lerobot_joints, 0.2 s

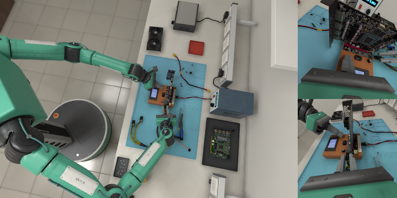R joints 43 63 -61 81 -49 39 -77, 661 -382 57, 49 69 -53, 82 -57 2, 14. L joints 54 -11 -63 53 -143 43 21, 721 -257 49, 49 -57 -67, -64 -75 18, 0. Torso joints 660. Camera 446 -531 1116, 15 23 -96, 83 -56 0
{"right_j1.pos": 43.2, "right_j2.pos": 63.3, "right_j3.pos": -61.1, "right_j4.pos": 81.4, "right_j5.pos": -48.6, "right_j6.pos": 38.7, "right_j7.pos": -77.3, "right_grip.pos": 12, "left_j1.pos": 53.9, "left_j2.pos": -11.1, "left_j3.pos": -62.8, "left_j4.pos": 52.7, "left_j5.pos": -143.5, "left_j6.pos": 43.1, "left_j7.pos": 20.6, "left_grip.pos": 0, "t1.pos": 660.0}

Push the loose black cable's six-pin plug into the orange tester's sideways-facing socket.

{"right_j1.pos": 43.3, "right_j2.pos": 63.3, "right_j3.pos": -61.1, "right_j4.pos": 81.4, "right_j5.pos": -48.6, "right_j6.pos": 38.7, "right_j7.pos": -77.2, "right_grip.pos": 0, "left_j1.pos": 53.9, "left_j2.pos": -11.3, "left_j3.pos": -62.8, "left_j4.pos": 52.1, "left_j5.pos": -143.0, "left_j6.pos": 43.1, "left_j7.pos": 20.2, "left_grip.pos": 0, "t1.pos": 659.7}
